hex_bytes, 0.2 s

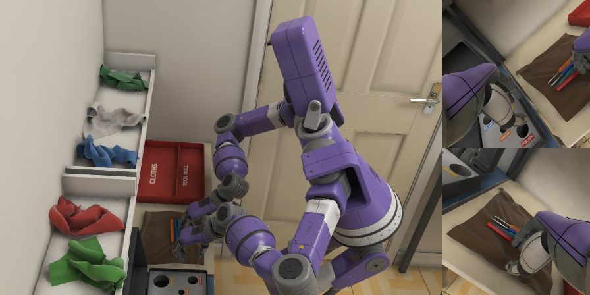R 36 1271 1243, -4 100 -1, -99 -4 -11, 31, tips 15 24 124, 21 70 125, 4 70 125, -12 70 122. L 23 1196 1074, 0 100 0, 99 0 -15, 30, tips 16 -24 125, 21 -69 125, 4 -69 125, -13 -70 122. Base. Camera 1305, 6 59 80, 100 -9 0

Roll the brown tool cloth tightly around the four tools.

7AA7F37AA81780B69AAE38008008008008008008008008008008008008658098317FF7FF962B0B800800800800800800800800800800800800800800800
